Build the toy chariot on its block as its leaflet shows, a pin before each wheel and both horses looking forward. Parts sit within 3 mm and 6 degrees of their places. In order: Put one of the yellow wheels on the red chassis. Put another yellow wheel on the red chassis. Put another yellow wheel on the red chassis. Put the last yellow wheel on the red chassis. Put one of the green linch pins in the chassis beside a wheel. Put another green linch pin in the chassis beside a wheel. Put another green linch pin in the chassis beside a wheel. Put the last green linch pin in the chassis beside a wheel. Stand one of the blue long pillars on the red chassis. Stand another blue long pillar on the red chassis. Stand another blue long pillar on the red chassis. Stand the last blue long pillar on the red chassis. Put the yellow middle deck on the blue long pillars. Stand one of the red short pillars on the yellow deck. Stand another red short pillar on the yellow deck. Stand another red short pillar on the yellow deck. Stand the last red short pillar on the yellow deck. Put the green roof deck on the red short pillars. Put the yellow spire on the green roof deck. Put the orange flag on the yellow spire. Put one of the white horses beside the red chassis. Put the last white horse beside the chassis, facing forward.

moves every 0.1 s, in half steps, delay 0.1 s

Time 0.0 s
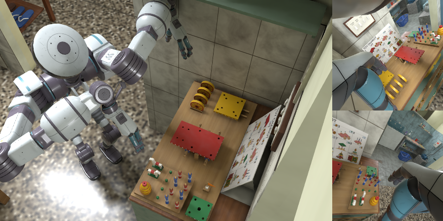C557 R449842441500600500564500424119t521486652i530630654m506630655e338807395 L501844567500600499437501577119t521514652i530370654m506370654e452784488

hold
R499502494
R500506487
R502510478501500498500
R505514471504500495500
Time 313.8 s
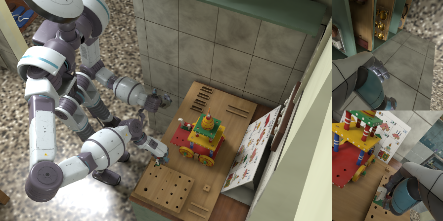C557 R478897443501600500592499460007t521543653i533570655m509571654e381800373 L473967583482534592430430512056t522481653i530404655m506404654e375920600

R517496521502434497500e468496496
R518496522504434498500e481492498
R518500522503432500500e496494499
R520496523503434500500
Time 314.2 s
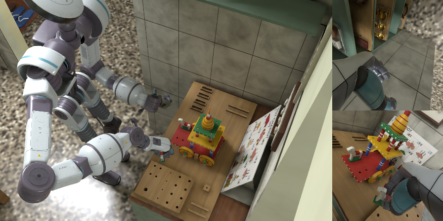C557 R482897449502600501599498512007t521543653i533570655m509571654e375799372 L473967583482534592430430512056t522481653i530404655m506404654e375920600

R518498522503438500500
R518496519503442500500
R518498516503448500500
R516500515503454500500t501515495i499492497m499493497e544470511
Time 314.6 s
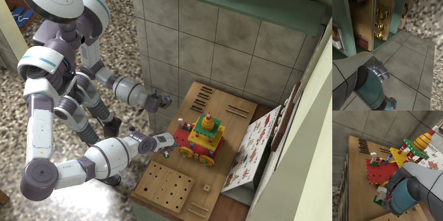C557 R484896452502600501587498549007t521543653i533570655m509571654e381794373 L473967583482534592430430512056t522481653i530404655m506404654e375921600

R515500514503456500500e532504507
R515500514502454501500e522540502
R513502515502450501500e522558502
R526500532500456500500e542554507
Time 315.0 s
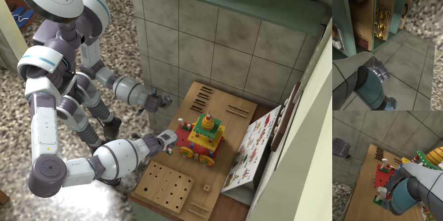C557 R487896456501600502566497575007t521544653i534570655m509572654e388794374 L473967583482534592430430512056t522481653i530404655m506404654e375920600

R547496560501468498500e575532520
R560500582500482500500e600514532
R568498585500492500500e602498538
R553504569e580496534
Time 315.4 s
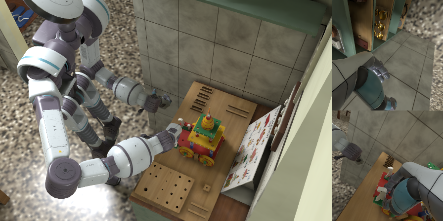C557 R497896468501600503546497589007t521544653i534570655m509572654e406801380 L473967583482534592430430512056t522481653i530404655m506404654e375920600

R529510540e547502521
R510510513e517504508
Re504502501
hold
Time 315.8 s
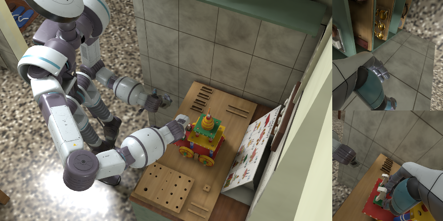C557 R503897476500600503545497589007t521544653i534570655m509572654e413801383 L473967583482534592430430512056t522481653i530404655m506404654e375920600

hold
hold
hold
hold
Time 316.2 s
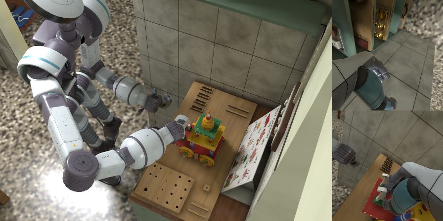C557 R503897476501600503545497589007t521544653i534570655m509572654e413801383 L473967583482534592430430512056t522481653i530404655m506404654e375920600

R500502500500502500500
R501504498499504502500
R500506500
R500508500
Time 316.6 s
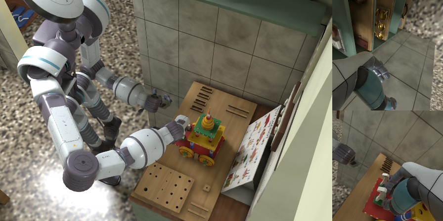C557 R503898476500600503547498588007t521544653i534570655m509572654e413800383 L473967583482534592430430512056t522481653i530404655m506404654e375920600

R500508500
R501508498
R500508500
R500508500
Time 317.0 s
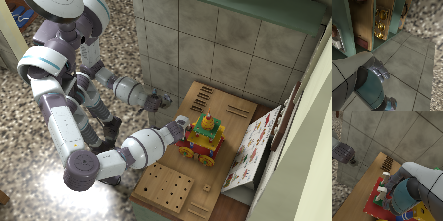C557 R503900476500600503547498588007t521544653i534570655m509572654e414801383 L473967583482534592430430512056t522481653i530404655m506404654e375920600

R500508500
R500508500
R500510500
R500508500
